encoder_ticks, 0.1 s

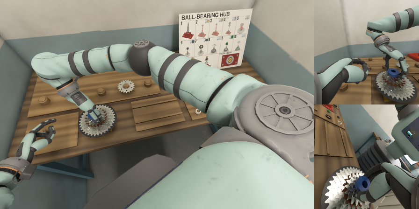R joints 84 14 -78 57 160 -134 -83, 428 -8 101, -1 0 -100, -98 -22 1, 38, tips 13 13 104, 18 63 105, 3 63 105. L joints 0 23 -13 137 50 -72 65, 388 110 137, 17 -68 -71, -98 -5 -19, 0, tips 28 -65 80, 24 -92 101, 4 -34 54. Torso joints 282. Base. Camera 95 -42 578, 41 -34 -84, -58 -81 5
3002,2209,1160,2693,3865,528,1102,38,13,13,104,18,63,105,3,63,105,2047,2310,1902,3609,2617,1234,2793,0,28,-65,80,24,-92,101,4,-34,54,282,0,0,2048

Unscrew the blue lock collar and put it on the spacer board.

3025,2164,1134,2689,3875,397,1005,23,13,24,102,17,56,104,3,60,105,2047,2310,1902,3609,2617,1234,2792,0,27,-66,80,24,-92,101,4,-34,54,282,0,0,2048
